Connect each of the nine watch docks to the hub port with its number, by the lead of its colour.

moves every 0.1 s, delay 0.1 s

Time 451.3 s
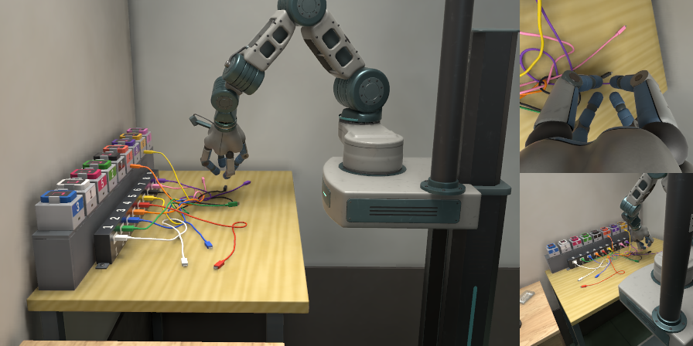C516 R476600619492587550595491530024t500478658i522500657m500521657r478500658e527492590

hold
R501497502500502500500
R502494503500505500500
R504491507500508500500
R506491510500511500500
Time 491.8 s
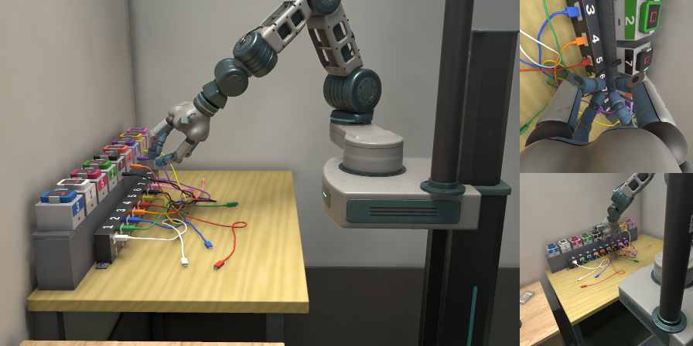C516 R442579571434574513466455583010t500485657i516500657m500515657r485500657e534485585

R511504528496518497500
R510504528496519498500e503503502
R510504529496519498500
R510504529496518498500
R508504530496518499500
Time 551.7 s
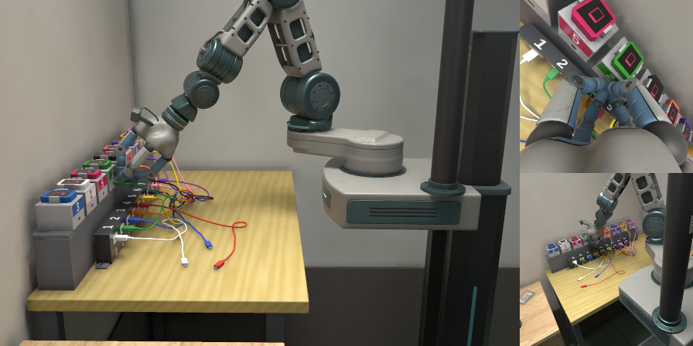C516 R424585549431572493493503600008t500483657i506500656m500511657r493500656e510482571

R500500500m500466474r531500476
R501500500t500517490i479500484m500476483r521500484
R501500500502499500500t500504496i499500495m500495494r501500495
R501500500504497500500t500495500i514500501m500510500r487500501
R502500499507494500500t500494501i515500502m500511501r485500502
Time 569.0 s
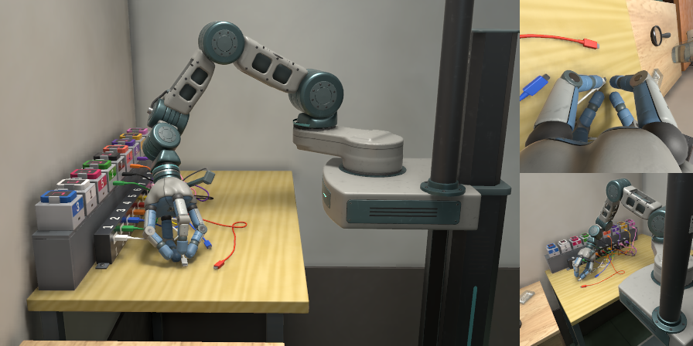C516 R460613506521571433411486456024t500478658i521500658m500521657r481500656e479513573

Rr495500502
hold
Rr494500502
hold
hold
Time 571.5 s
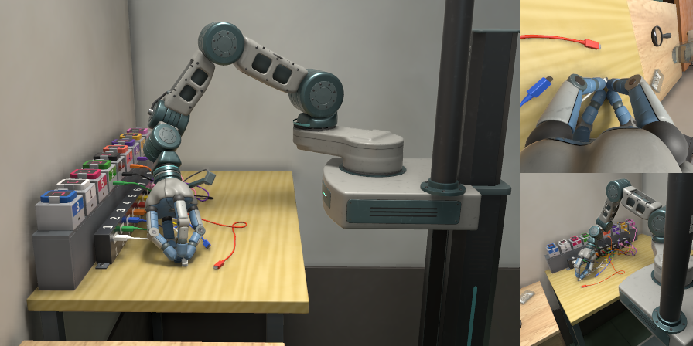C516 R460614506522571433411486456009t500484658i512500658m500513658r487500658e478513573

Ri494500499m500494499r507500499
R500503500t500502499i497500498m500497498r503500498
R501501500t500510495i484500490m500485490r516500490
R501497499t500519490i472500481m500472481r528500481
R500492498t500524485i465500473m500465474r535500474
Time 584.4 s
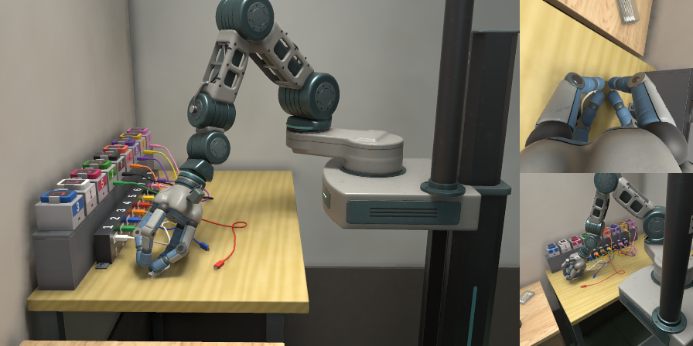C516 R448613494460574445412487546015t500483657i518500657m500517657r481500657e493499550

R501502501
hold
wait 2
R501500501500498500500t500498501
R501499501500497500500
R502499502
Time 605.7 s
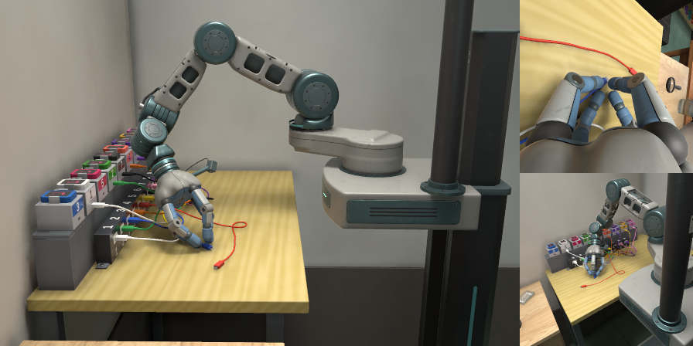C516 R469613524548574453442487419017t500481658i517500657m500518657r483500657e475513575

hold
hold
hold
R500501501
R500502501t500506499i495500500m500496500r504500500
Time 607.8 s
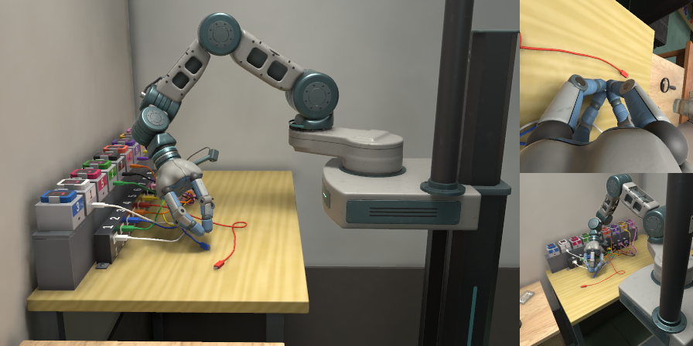C516 R470605523548575454442487419005t500487658i510500660m500511660r487500657e478507575

R501496498t500506499
Rt500507499r505500500
Rr506500500
Rr507500499
Rt500505498i493500497m500492497r503500498
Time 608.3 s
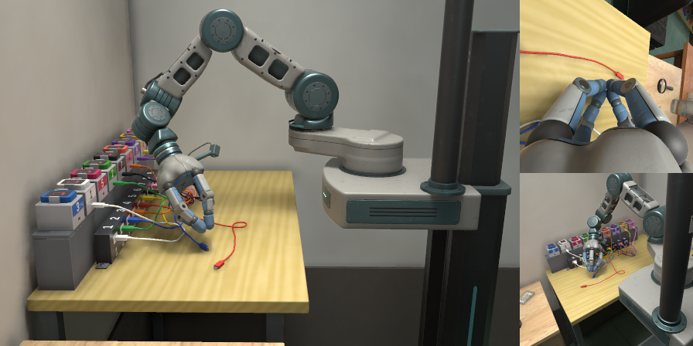C516 R471604522548574454442487419003t500489660i511500660m500511660r489500659e479506574

R498502500t500501498i497500497m500496497r501500498
R496505500t500496498i503500497m500502497r497500498
R494508500t500492498i507500497m500506497r495500498
R493509500t500494499i507500498m500506498r495500499
R493511499
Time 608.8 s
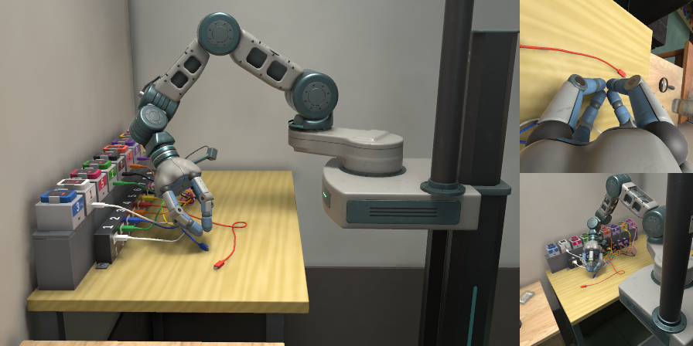C516 R469607522548574454443487419013t500483658i516500657m500515658r485500657e476509574

R493511499i502500500m500502500
R494510499
R496508500
R498506500
R500504500
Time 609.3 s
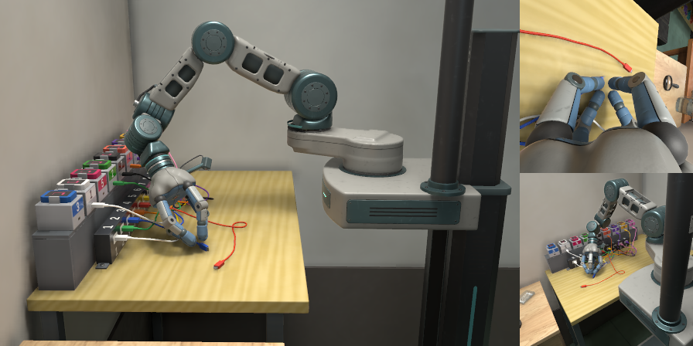C516 R466612522548574453442487419016t500482658i518500657m500517658r483500657e473513573

R500503500
R501503500
R501503499500501500500
R502503497
R503502495
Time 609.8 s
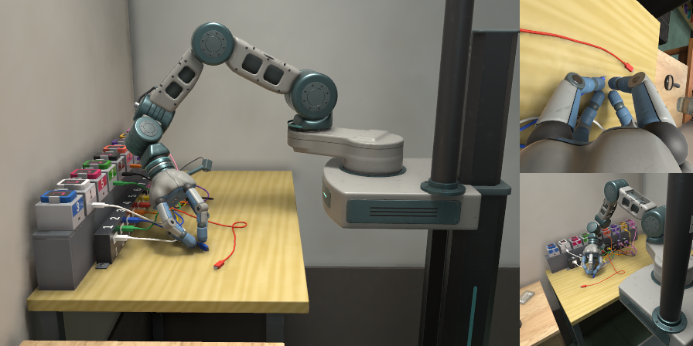C516 R466612522548574453442487420014t500484657i518500657m500517658r483500657e473513573

R504502494
R504502495
R504502496
R504502498t500497502
R504502501t500496502
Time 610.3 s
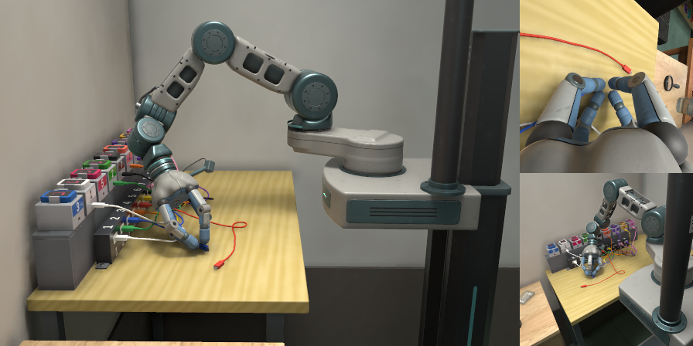C516 R468612520548574453442487420013t500485656i518500657m500517658r483500657e474512572

R503502502
R503502503t500494502
R504503503t500494503
R504504503t500493503
R503504502
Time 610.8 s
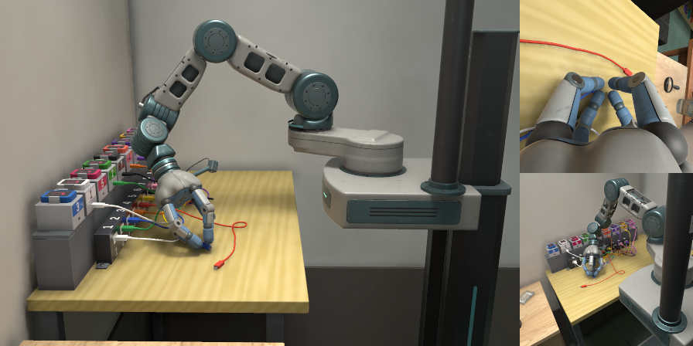C516 R470613521548574453442487420018t500480659i518500657m500517658r483500657e475512573

R502502501t500499500
R502501501t500503499
hold
Rt500503499
Rt500502499r498500501
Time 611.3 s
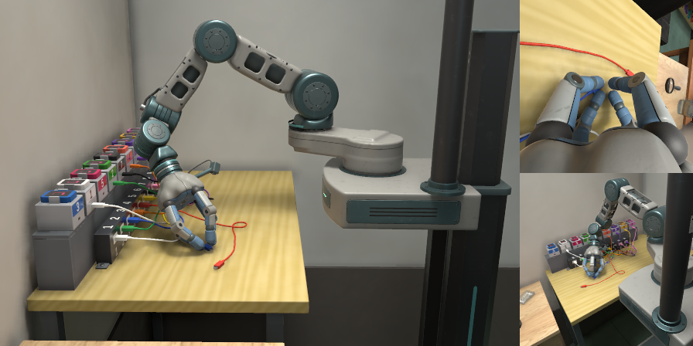C516 R471614521548574453442487420017t500481658i518500657m500517658r484500657e475512573

hold
R500500501499501500500
R499499502499502499500r497500501
R498499504500502499500
R497500504500501500500
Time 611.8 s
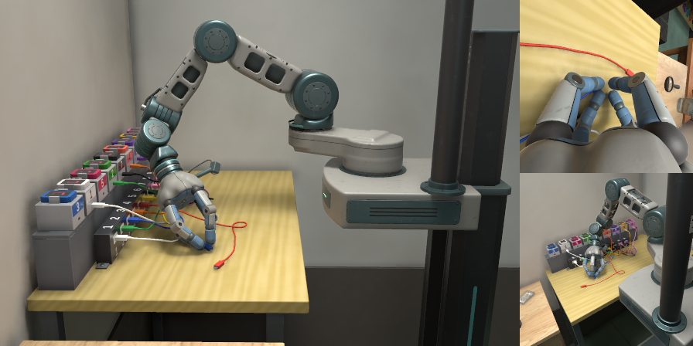C516 R470613522547574452440487421016t500482658i518500657m500517658r483500657e475512574

R497500504r498500501
R497500503
R498501502
hold
R500501500
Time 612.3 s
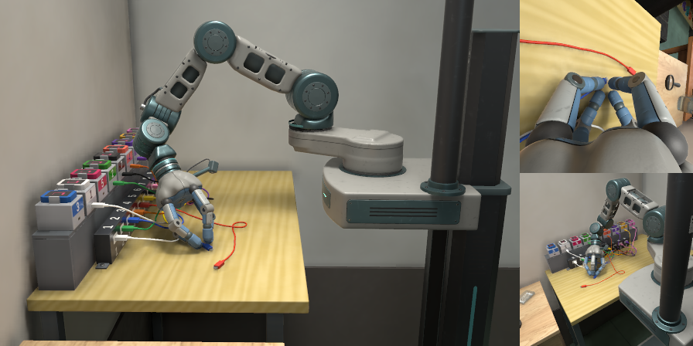C516 R469614524547574451440486421016t500482658i518500657m500517658r483500657e475512575

hold
Rr497500502
Rr496500502
R500501500500501500500
R501501501500505500500
R502501501500508500500
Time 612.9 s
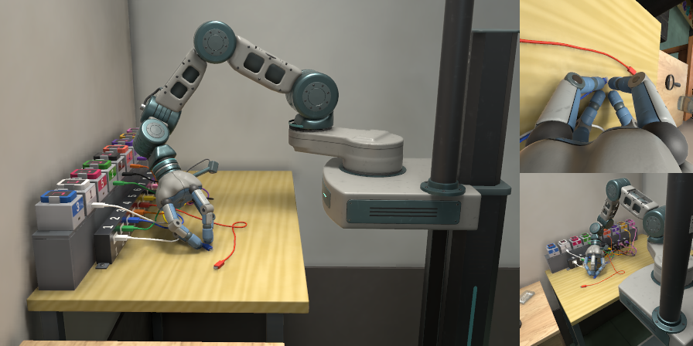C516 R469614524546574451439486422016t500482658i518500657m500517658r484500657e475512576

R502501501500506500500r495500502
R502502501t500505500i495500500m500495500r502500501
R501503500r504500501
R501504500t500505500m500495500
Rt500499499i495500500m500495500r505500500
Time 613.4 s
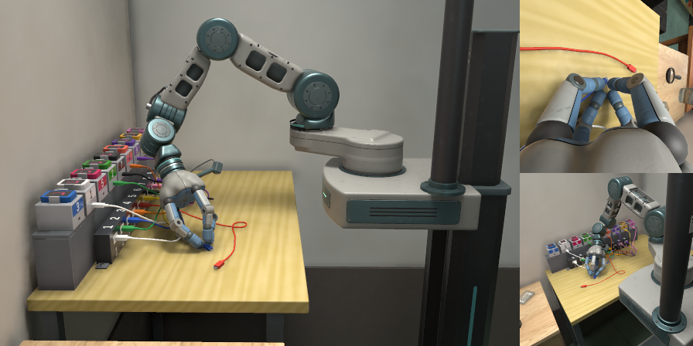C516 R469614524542574448434486426010t500485658i514500657m500514658r486500658e476511577

R500505499t500499499i495500500m500495500r507500499
R501506499i495500500m500494500r507500499
R501505500i494500500m500494499r507500499
Rt500504498i492500496m500491495r509500495
R501503499t500513493i480500487m500479486r522500486
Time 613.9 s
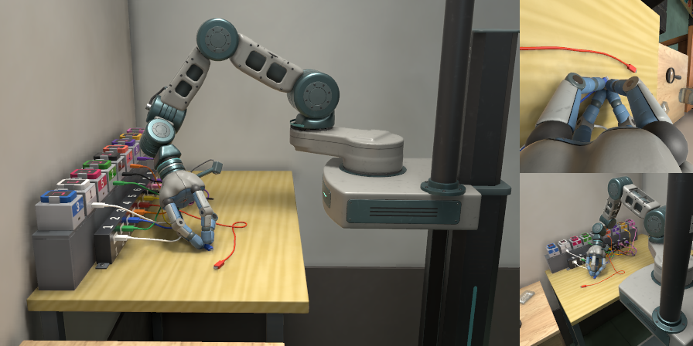C516 R469614524543574448434486426008t500483657i511500659m500511659r488500659e476511577

R501499499t500521487i469500475m500467475r533500475
R501494499t500523486i467500474m500465473r535500473
R501487499t500522487i471500478m500469476r531500477
R501483499t500516491i479500486m500476484r523500485
R502483498t500511495i486500492m500483490r516500491e508492502
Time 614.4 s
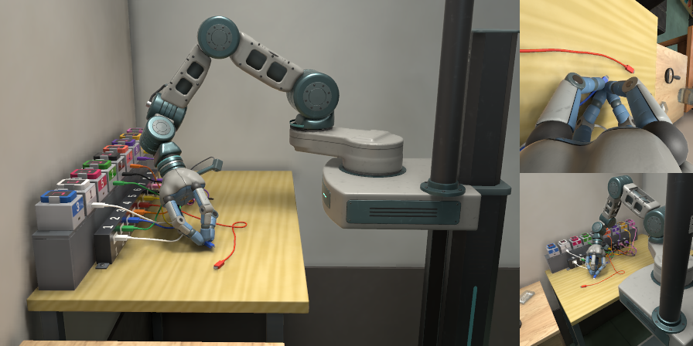C516 R470610524542574448434486426007t500483657i508500657m500509658r491500657e478508577

R502484497
R502488498i486500491
R501493498t500512494
R501497498
R500498500i485500491
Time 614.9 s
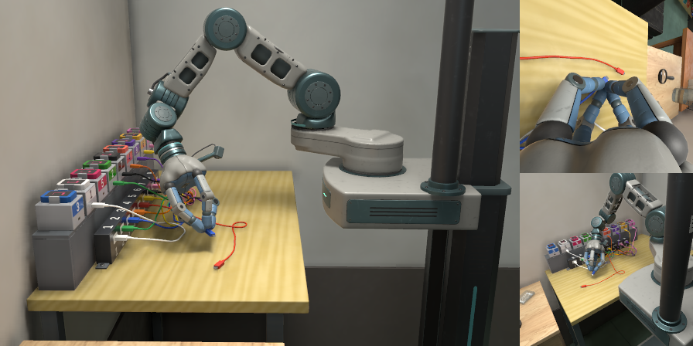C516 R470604523542574448434486426008t500483658i509500657m500510658r490500657e481505577

hold
hold
hold
hold
hold
R500497495500501500500
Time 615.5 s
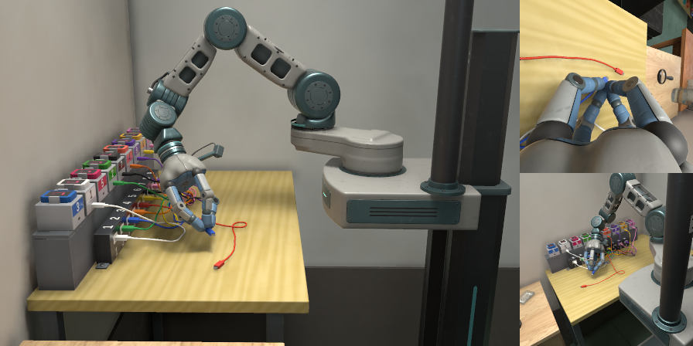C516 R470604523543574448434486426008t500483658i509500657m500510658r490500657e481505578

R500494488500503499500
R500490479500505499500
R499486473500507499500
R497483467500509499500
R495482462499511498500
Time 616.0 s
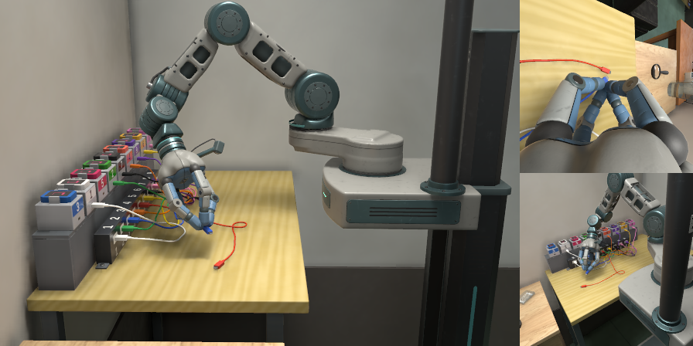C516 R470598511538573444426487434008t500483658i509500657m500510658r490500657e483501572

R492484460499512497500i483500490m500481488r518500489
R489485460499513497500i485500491m500482489r516500490
R487487462498515497500t500513493i483500490m500481488r518500489
R485488464498518497500t500511494i485500491m500482489r516500490
R484491470498519497500t500513493i483500490m500481488r518500489
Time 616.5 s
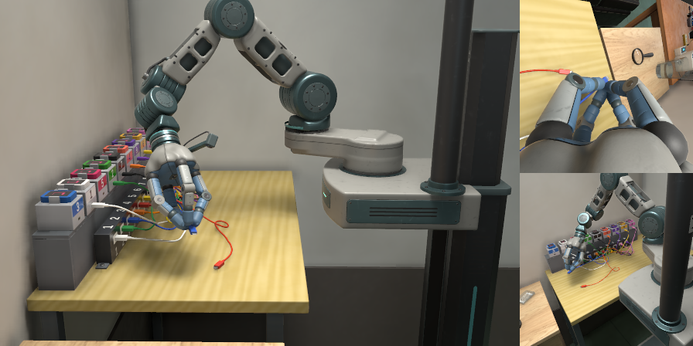C516 R464590491526571434411491455008t500483657i509500657m500510658r491500657e484498562

R484493476498519498500t500515492i480500487m500477485r521500486
R485493482498520498500t500517491i477500485m500474483r525500484
R487494487498520498500t500519489i474500482m500471480r528500481
R488495491498520499500t500522487i471500479m500468477r530500478
R489496493499520499500t500524486i469500476m500465474r533500475
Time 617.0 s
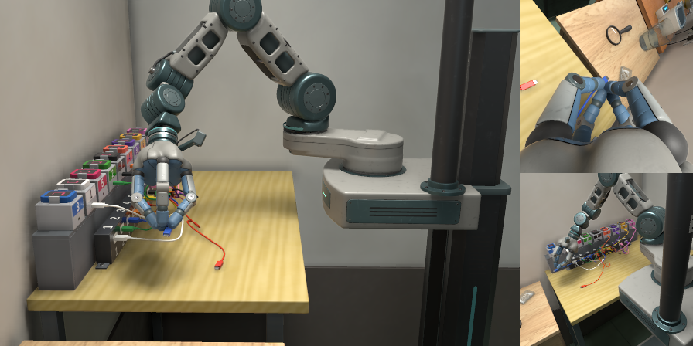C516 R455587482504568427401494490007t500483657i508500656m500510658r491500657e489493559

R490496495499520499500
R490496496498520499500
R490497498498520499500t500524485
R491497499499520500500
R492497500499520500500
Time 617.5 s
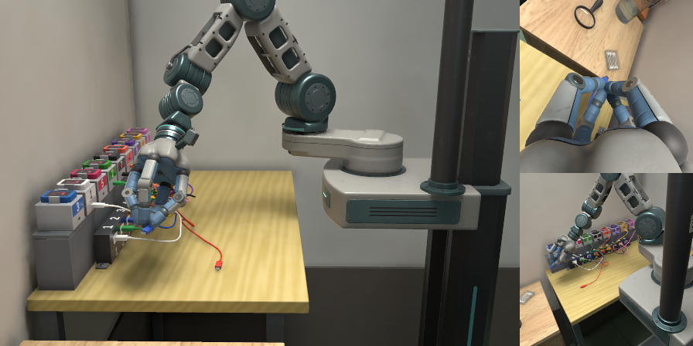C516 R449585480479566428403497526007t500483657i507500656m500510658r492500657e496488557

R492498501499520500500e517493494
R491498502499520500500e516494492
R492498504499520500500
R492499504499520500500
R492499505499520500500
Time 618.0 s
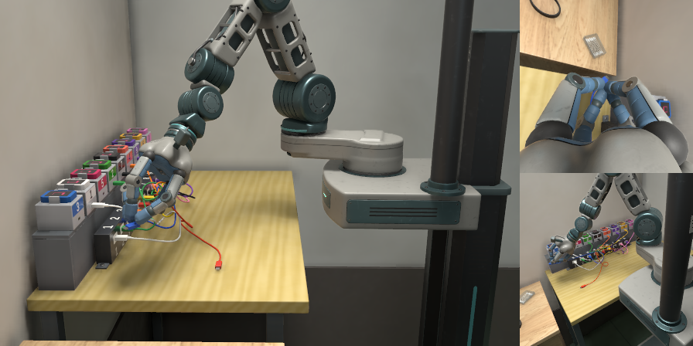C516 R444584482455565439419499558007t500483657i507500656m500510658r492500657e504484552

R491500507499520500500
R491500508500520500500
R490500509500521501500
R489501510500521501500
R486501510500521501500
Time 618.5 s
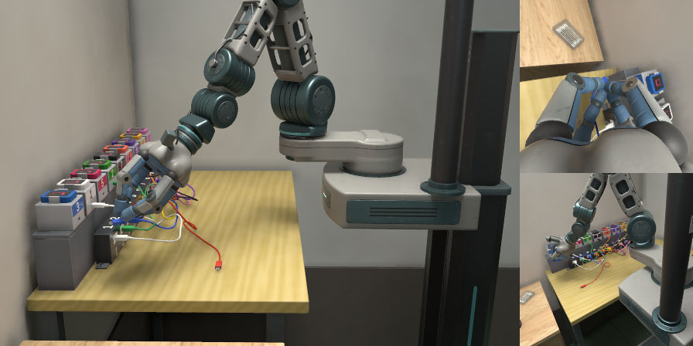C516 R438584486436564457444500583007t500483657i507500656m500510658r492500657e509482542

R484502510500520500500
R483502510500518500500
R482503509501516500500
R484503507501513501500
R487502505501510501500
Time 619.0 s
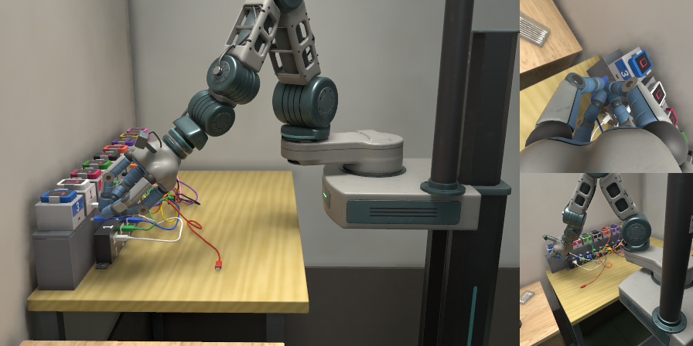C516 R429585491426564478471501596007t500483657i507500656m500510658r492500657e508485530

R491501504501507500500t500522487i472500479m500468477r529500478
R494501503500505500500t500516491i480500486m500476484r522500485
R497501502t500512494i486500492m500483490r515500491
hold
hold
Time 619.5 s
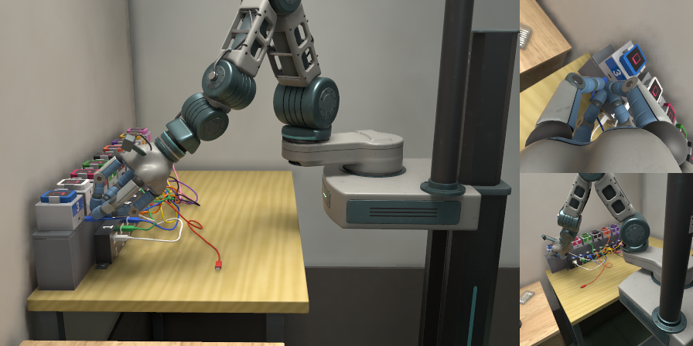C516 R426585492425563483479500598008t500483657i508500657m500511658r491500657e507486527

hold
hold
R498499500498501500500
R497499500497502499500
R496500501
R497500500499501500500
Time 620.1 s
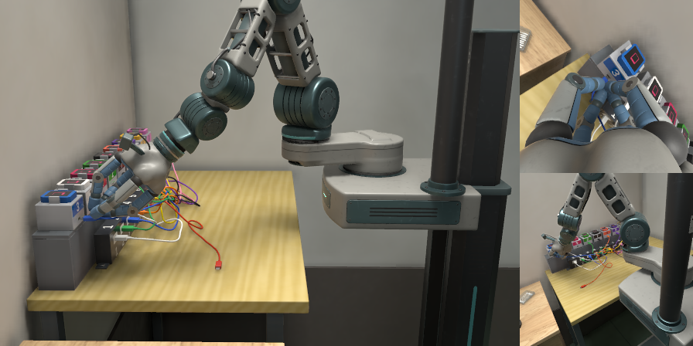C516 R425585492425564483480503598008t500483657i508500657m500511658r491500657e506486528

R497500500
hold
R497499500t500513493i484500489m500480488r517500489
R497499500t500515492i481500487m500477485r521500487
R497500500t500517491i477500485m500473483r524500484
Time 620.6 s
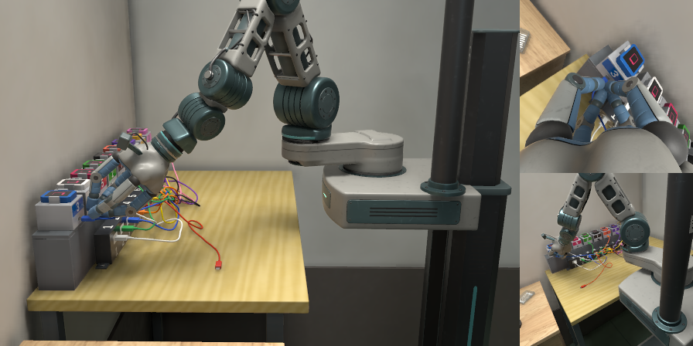C516 R425585492425564483481503598008t500483657i508500656m500511658r491500657e506486528

R496500500t500520489i475500482m500470480r527500481
Rt500522487i472500479m500468477r530500478
Rt500524485i469500476m500465473r533500475
hold
hold
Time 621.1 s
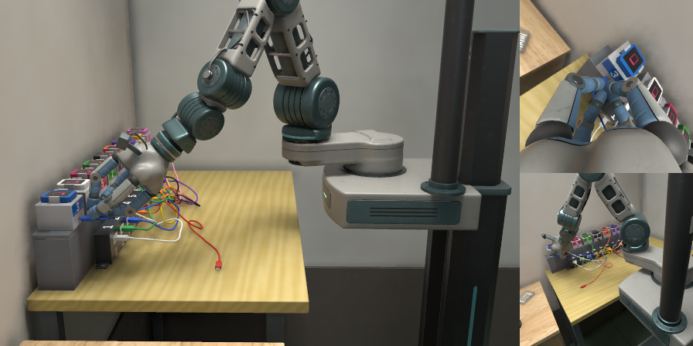C516 R425585492425564483480503598008t500483657i507500656m500510658r491500657e506486528

R497499501
R498499501
R497500501
R496500501
R495499501
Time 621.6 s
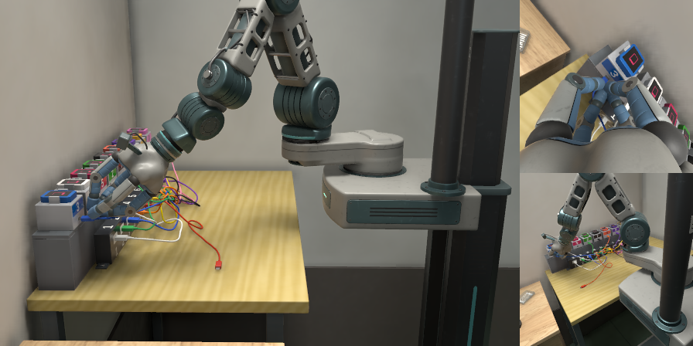C516 R424585492425564483480503598008t500483657i507500656m500510658r492500657e506486528

R494499500
R493500500
hold
hold
hold
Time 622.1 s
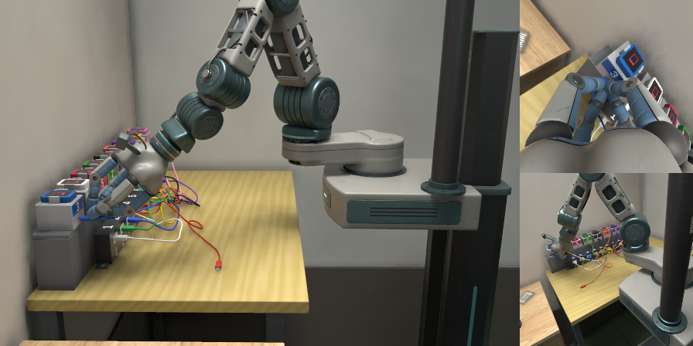C516 R424585492425564483480503598008t500483657i507500656m500510658r492500657e505486528

R493499500
hold
hold
R494500501
R494500501
hold
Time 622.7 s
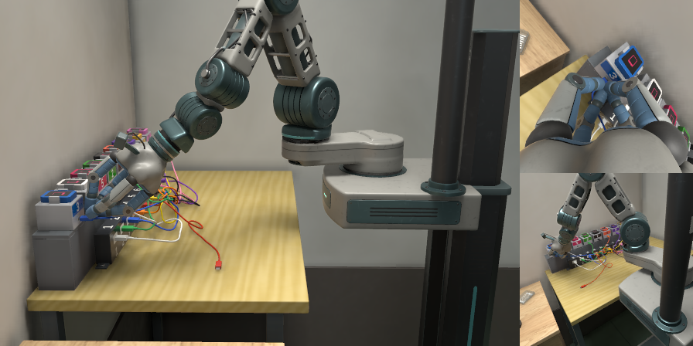C516 R423585492425564483480503598008t500483657i507500656m500510658r492500656e505486528

hold
hold
hold
hold
hold
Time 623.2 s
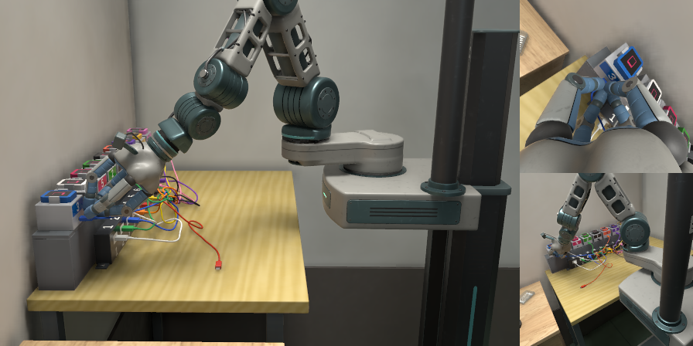C516 R423585492425564483480504598008t500483657i507500656m500510658r492500656e505486528

hold
hold
hold
R498500501500500500500
Rr531500476
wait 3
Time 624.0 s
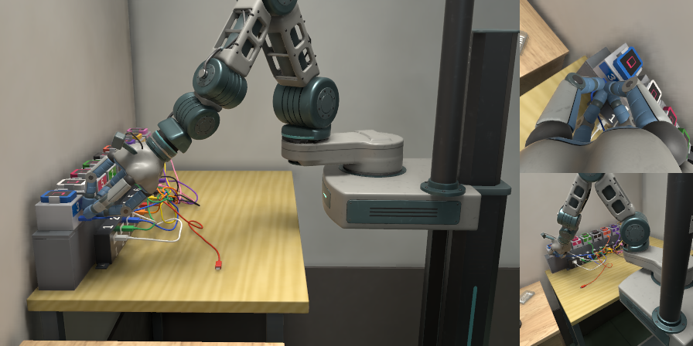C516 R422585492425564482480504598008t500483657i507500656m500510658r492500656e505486528

hold
R498500501
R497500500
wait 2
R499500500
R500500500i471500477m500466474
Rt500517490i480500485m500475482r521500484
Rt500504496i499500496m500495494r502500496
R500500500t500495500i514500501m500510499r487500501
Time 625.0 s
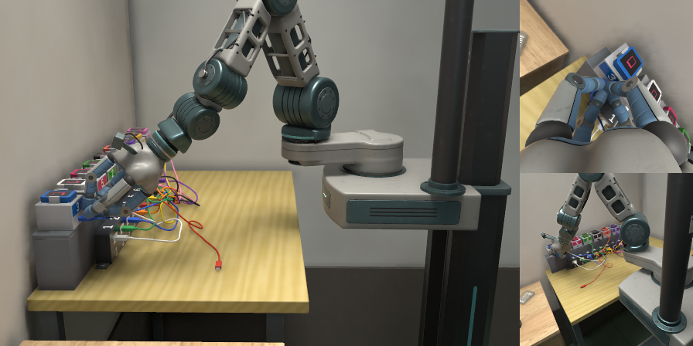C516 R422585492425564483480504598009t500483657i508500655m500511657r492500656e505486528

Rt500494500i515500502m500511500r485500502
Rt500494501
Rt500497501m500506501r489500502
R500500500i508500502r493500501
Ri508500503r494500501
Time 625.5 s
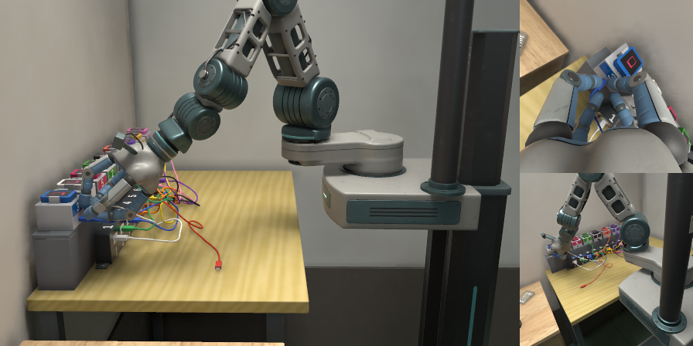C516 R423585492425564483480504598026t500477658i517500655m500522657r478500657e505486528

Ri509500503r495500501
Ri510500504
R500499500r496500502
Ri511500504
R502497500i512500504
R505495500i512500504
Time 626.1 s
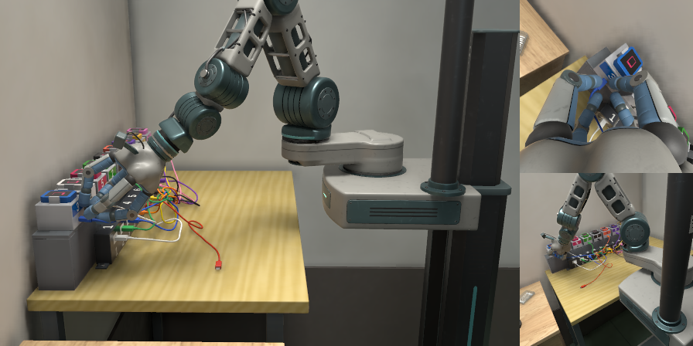C516 R423585492425563483480503598026t500477658i520500656m500523657r476500658e506486528

R510491499i512500504
R513489499r499500501
R515488499i501500501
R516488500i494500498r502500499
R514490500i492500498r503500499
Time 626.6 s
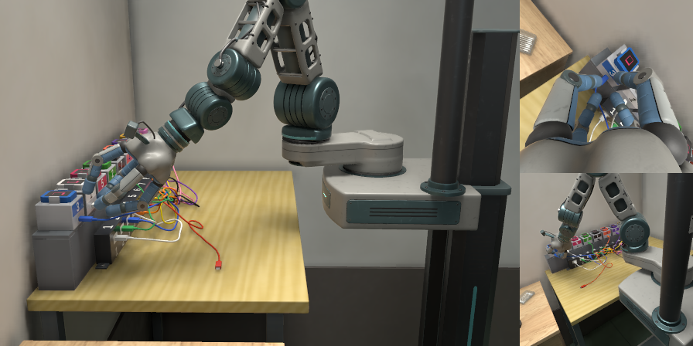C516 R430579492425563482480504598026t500477658i529500660m500523657r474500659e512482532

R510492500
R506496500i496500499r502500499
hold
R500500500
hold
hold
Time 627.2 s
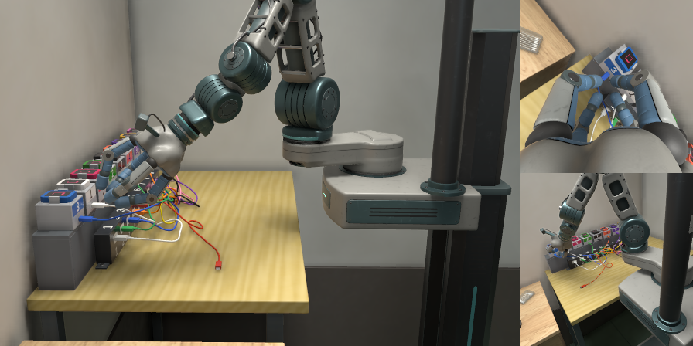C516 R433577492425564483480504598026t500477658i523500658m500523657r477500657e515481533

R500500500502499500500
R499500499504498500500
R499500498507496499500
R498501498510494499500
R497502499513493499500
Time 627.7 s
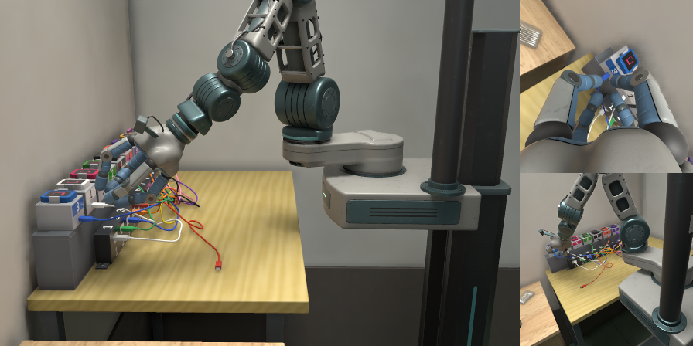C516 R432577491426566485475494597026t500477658i523500658m500523657r477500657e515481532

R496503498515492499500
R496503497515491499500
R495504498515492499500
R494505498515492499500
R493506497515492499500
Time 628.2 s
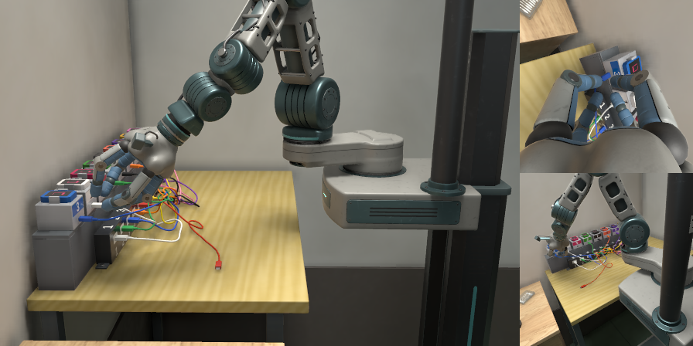C516 R430579490429570493461469587026t500477658i523500658m500523657r477500657e512483528

R493506498514492500500
R493506498512493500500
R494507498510495500500
R494507499508496500500
R493509499505497500500
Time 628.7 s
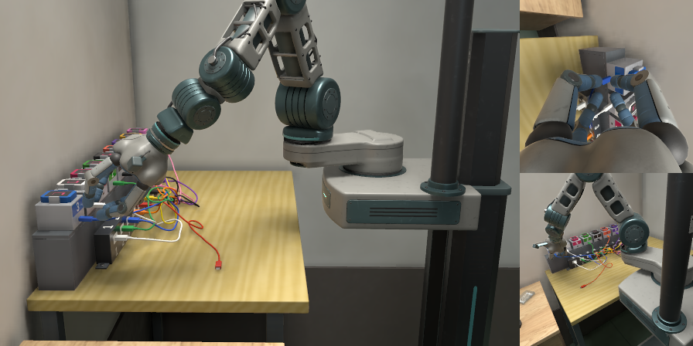C516 R426583489429571500451452573026t500477658i523500658m500523657r477500657e508487522

R492510500503498500500
R494508500
R497505500
R499502500
R499501500
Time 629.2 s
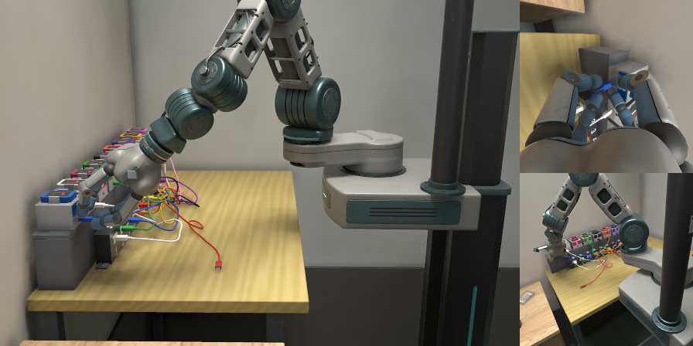C516 R424586489429571500450450571026t500477658i523500658m500523657r478500657e506489520

hold
hold
R501500500t500506500i494500500m500495500r504500500
R501501500
Rt500506500i494500500m500495500r504500500
Rt500505500i494500500m500495500r505500500
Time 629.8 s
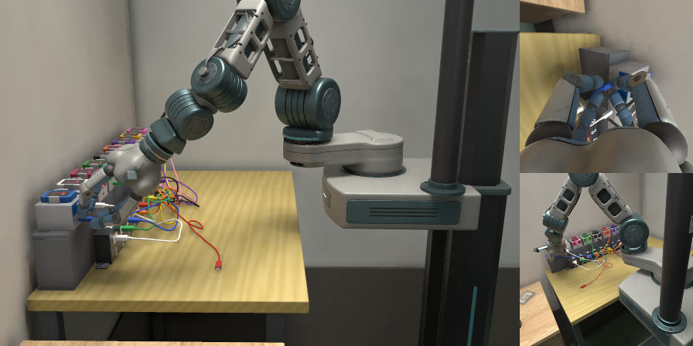C516 R424587489429571500450450571018t500482658i518500658m500519658r480500657e506489520

Rm500495500r505500500
Rt500501500r505500500
R498499500500501500500t500505498i495500498m500495498r505500498
R496499499t500509496i490500495m500491495r509500495
R495499499500501501500t500505498i497500498m500498498r503500498
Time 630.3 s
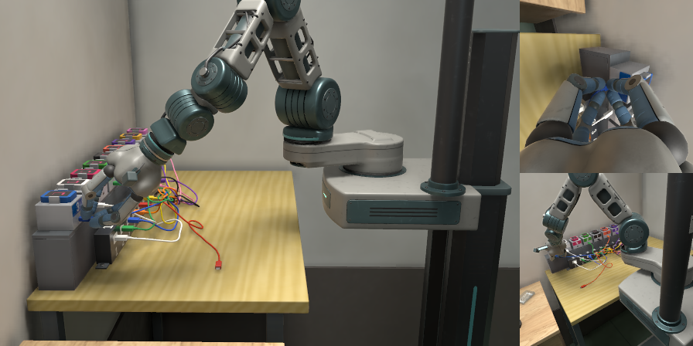C516 R424587489430571501450450571009t500485658i512500657m500513657r484500658e505489519

R495499501i498500499
R494499501i497500499m500499500r503500499
R493500502t500504498r504500498
R493500502t500505498i496500498m500496499r506500498
Rt500506497i495500497m500496498r506500497
